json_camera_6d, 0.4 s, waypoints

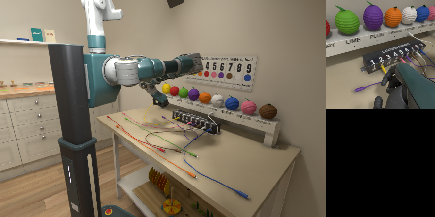R -20 -18 1189, -10 71 70, 98 18 -4, 14, tips 18 27 106, 17 67 108, 6 43 74, -10 40 66, -22 39 59. Base. Camera 442, 2 -96 -29
{"arm": {"position": [-0.020, -0.018, 1.189], "rotation": [0.155, -0.682, 0.715, 0.983, 0.177, -0.044], "gripper": 0.014, "thumb": [0.018, 0.027, 0.106], "index": [0.017, 0.067, 0.108], "middle": [0.006, 0.043, 0.074], "ring": [-0.010, 0.040, 0.066], "little": [-0.022, 0.039, 0.059]}, "base": [0.000, 0.000, 0.000]}

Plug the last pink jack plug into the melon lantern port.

{"arm": {"position": [-0.154, -0.019, 1.248], "rotation": [-0.198, -0.689, 0.698, 0.959, 0.010, 0.282], "gripper": 0.013, "thumb": [0.018, 0.026, 0.106], "index": [0.017, 0.067, 0.108], "middle": [0.006, 0.043, 0.074], "ring": [-0.010, 0.040, 0.066], "little": [-0.021, 0.039, 0.059]}, "base": [0.000, 0.000, 0.000]}
